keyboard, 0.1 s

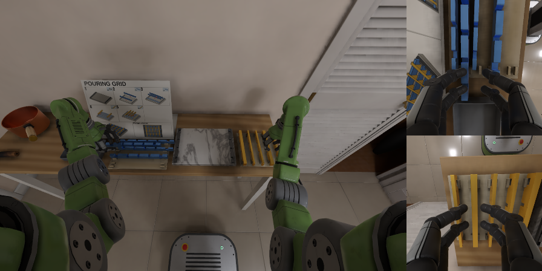R 329 644 417, 1 100 1, -100 1 1, 22, tips 18 -19 146, 18 19 146, -18 19 146, -18 -19 147. L -453 666 433, 22 98 0, -1 0 -100, 27, tips 18 21 147, 18 -21 147, -18 -21 146, -18 21 147. Base. Camera 712, 0 80 60, 100 0 0

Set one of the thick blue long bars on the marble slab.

L> a2 r3 w2 j2 x1
